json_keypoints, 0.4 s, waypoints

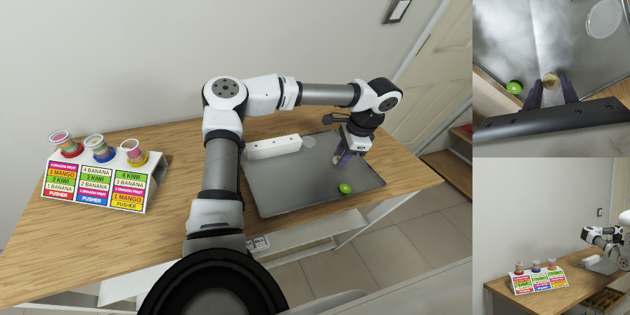R 539 -449 49, 1 -1 -100, 91 -41 1, 35. Base. Head -15 49. Camera 245 -21 505, 63 -17 -75, -26 -97 0
{"arm": {"points": [537.9, -447.5, 169.5, 513.8, -437.6, 49.2, 563.9, -459.8, 49.8]}, "base": [0.0, 0.0, 0.000], "head": [-0.265, 0.853]}

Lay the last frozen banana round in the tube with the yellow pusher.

{"arm": {"points": [569.0, -309.3, 221.1, 545.9, -299.8, 100.9, 593.3, -320.8, 101.3]}}
